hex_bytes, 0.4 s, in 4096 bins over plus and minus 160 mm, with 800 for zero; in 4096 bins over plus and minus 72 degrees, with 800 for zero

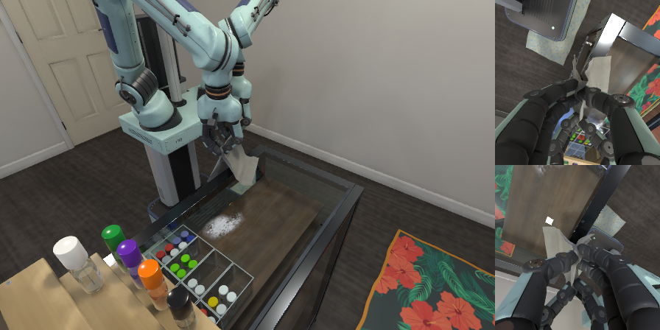R -77 418 623, -2 99 16, -98 -6 21, 0, tips 0 -9 177, 15 8 178, -15 7 179. L -58 417 708, -9 99 -14, 98 6 -21, 0, tips 0 12 177, 15 -7 177, -15 -6 178. Camera 1487, -1 61 79, 100 1 0

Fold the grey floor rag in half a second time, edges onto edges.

689C2D8F78537DBA14FFF80080080080080080080080080097C53A86685681AA1CFFF800800800800800800800800800
